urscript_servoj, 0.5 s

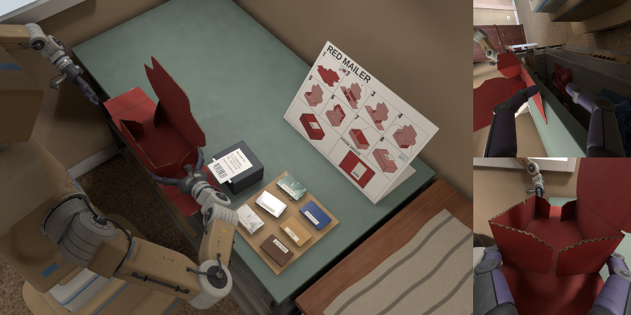R joints 40 51 -63 99 -26 27 131, 392 -102 795, 16 96 -24, 99 -16 1, 126, tips 0 -81 141, 0 85 137. L joints 80 63 -112 75 -30 59 24, 385 310 759, 1 -87 -49, 9 49 -87, 44, tips 0 31 146, 0 -30 146. Torso joints 386. Base. Camera -8 -754 1985, 39 37 -84, 69 -73 0
servoj([0.7032, 0.8945, -1.0916, 1.7211, -0.4528, 0.4688, 2.2875]) # right
rq_move(0) # right
set_thumb([0.000, -0.081, 0.141]) # right
set_index([0.000, 0.085, 0.137]) # right
servoj([1.3924, 1.0959, -1.9492, 1.3094, -0.5184, 1.0327, 0.4268]) # left
rq_move(165) # left
set_thumb([0.000, 0.031, 0.146]) # left
set_index([0.000, -0.030, 0.146]) # left
set_torso([0.386])
set_base([0.000, 0.000, 0.0000])

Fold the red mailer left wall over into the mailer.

servoj([0.6999, 0.8872, -1.0959, 1.7042, -0.4537, 0.4788, 2.2804]) # right
set_thumb([0.000, -0.045, 0.150]) # right
set_index([0.000, 0.037, 0.148]) # right
servoj([1.2575, 0.9232, -1.9125, 1.0896, -0.4383, 1.0721, 0.4351]) # left
set_base([0.000, 0.000, -0.0004])
